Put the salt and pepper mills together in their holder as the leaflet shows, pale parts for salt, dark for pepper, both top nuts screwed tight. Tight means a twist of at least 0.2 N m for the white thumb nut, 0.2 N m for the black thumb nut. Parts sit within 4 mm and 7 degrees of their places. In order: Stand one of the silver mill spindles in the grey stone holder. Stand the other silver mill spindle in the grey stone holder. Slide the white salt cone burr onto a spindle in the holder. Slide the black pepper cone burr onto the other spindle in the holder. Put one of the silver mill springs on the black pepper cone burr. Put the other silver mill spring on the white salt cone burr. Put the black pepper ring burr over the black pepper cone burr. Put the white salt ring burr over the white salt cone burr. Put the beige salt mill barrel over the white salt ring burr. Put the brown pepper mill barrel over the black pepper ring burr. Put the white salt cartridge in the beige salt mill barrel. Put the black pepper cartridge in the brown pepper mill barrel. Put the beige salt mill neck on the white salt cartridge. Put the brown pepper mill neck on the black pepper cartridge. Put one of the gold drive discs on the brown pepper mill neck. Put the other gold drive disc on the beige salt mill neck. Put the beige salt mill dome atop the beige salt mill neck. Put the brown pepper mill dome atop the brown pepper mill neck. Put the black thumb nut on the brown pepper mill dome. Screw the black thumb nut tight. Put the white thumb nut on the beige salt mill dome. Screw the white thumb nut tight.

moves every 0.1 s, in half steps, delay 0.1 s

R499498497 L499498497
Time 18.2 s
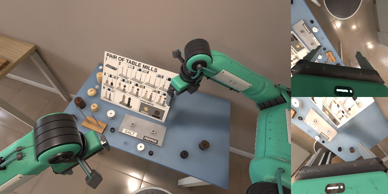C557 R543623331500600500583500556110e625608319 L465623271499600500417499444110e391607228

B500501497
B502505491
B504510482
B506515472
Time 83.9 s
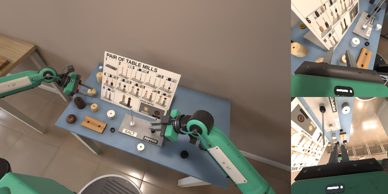C557 R516646309433570523467500405012e608635227 L436670365575567502502500400040e321620308

R505494498
hold
hold
hold
R502500510
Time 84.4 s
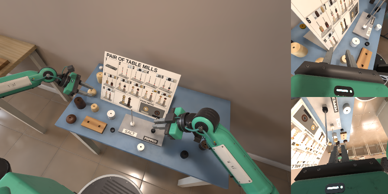C557 R519644310433570523467500405012e608634226 L436670365575567502502500400040e321620308

R503500523
R504502539
R506502546501500498500
R506508536
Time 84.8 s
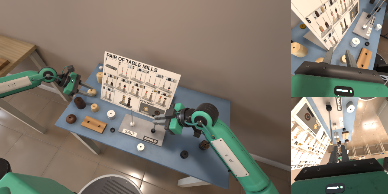C557 R519644316433570523468500405012e607634230 L436670365574567502502500400040e321620308

R503514517
R501516503
R501514498
hold
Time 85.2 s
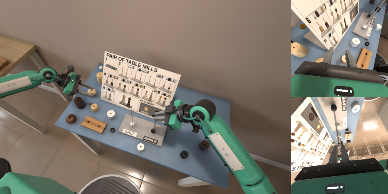C557 R520647320433571523468500405012e605635233 L436670365575567502502500400040e321620308

hold
hold
R500512496
R500528496
R501550498e500518491
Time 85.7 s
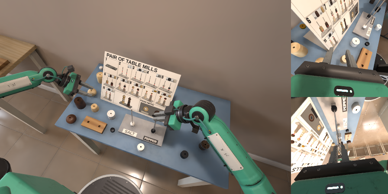C557 R520649320433571523467500405012e605636233 L436670365575567502502500400040e321620308

R501568498
R502580496
R502580496
R499582497
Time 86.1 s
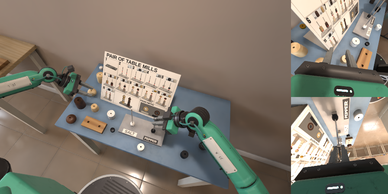C557 R520664320433571523468500405012e604644229 L436670365575567502502500400040e321620308

R499580497
R501570498
R502560496
R501542498
